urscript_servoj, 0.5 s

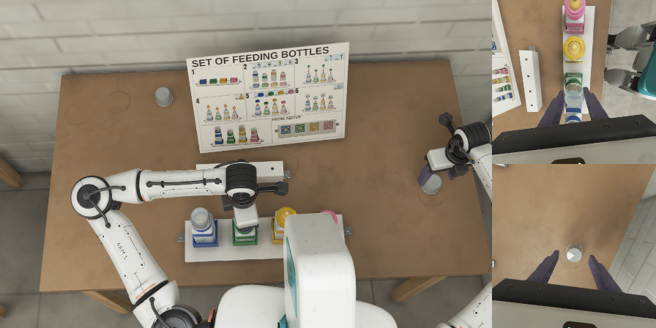R joints 87 44 -89 71 -91 88 6, 563 -327 64, 0 0 -100, 35 -94 0, 75. L joints 101 46 -84 125 104 -97 11, 344 161 169, 1 0 -100, -94 -35 0, 47. Torso joints 319. Base. Camera -32 77 1446, 37 7 -93, 16 -99 -1
servoj([1.5229, 0.7729, -1.5563, 1.2345, -1.5966, 1.5396, 0.1092]) # right
rq_move(106) # right
servoj([1.7541, 0.8086, -1.4647, 2.1899, 1.8097, -1.6860, 0.1883]) # left
rq_move(161) # left
set_torso([0.319])
set_base([0.000, 0.000, 0.0000])

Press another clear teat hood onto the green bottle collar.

servoj([1.4505, 0.7597, -1.5731, 1.2078, -1.6216, 1.4591, 0.0980]) # right
servoj([1.7072, 0.8198, -1.5436, 2.2165, 1.7158, -1.6119, 0.1871]) # left
rq_move(179) # left
set_torso([0.317])
set_base([0.000, 0.000, 0.0005])
